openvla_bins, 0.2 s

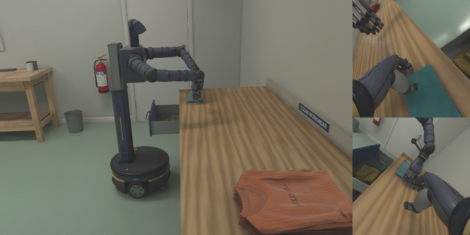R 144 -178 2096, 4 81 59, 0 -59 81, 46, tips 15 16 124, 21 77 125, 4 77 125, -13 78 121, -28 80 109. L 145 -163 2329, 4 90 44, 1 -44 90, 38, tips 15 -20 124, 21 -73 125, 4 -73 125, -12 -74 122, -28 -75 109. Base. Camera 1490, -4 -94 -34

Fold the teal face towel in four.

128 128 128 128 128 128 121 128 128 128 128 128 128 128 128 128 128 128 128 128 128 128 128 138 131 128 128 128 101 128 128 128 128 128 128 128 128 128 128 128 128 128 128 128 128 128 128
